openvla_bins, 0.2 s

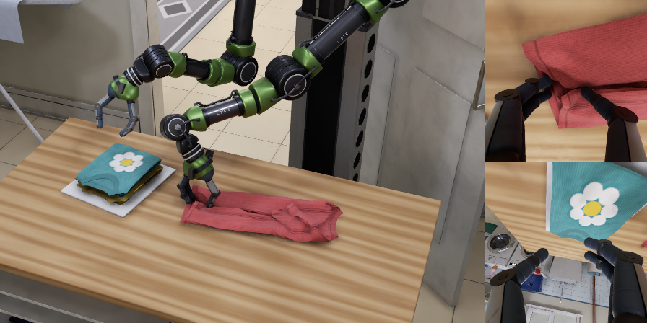R -378 -99 2086, -31 95 5, 95 31 -4, 54, tips 0 -36 145, 12 35 146, -12 35 147. L -122 110 2036, -1 82 58, 88 28 -38, 44, tips 0 31 145, 12 -30 147, -12 -30 147. Base. Camera 1293, 1 -81 -58

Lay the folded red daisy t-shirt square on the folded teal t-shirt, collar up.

128 128 128 128 128 128 111 128 128 128 128 128 128 128 128 128 129 128 128 128 128 128 71 128 127 128 128 130 128 128 129 128 128 128 128
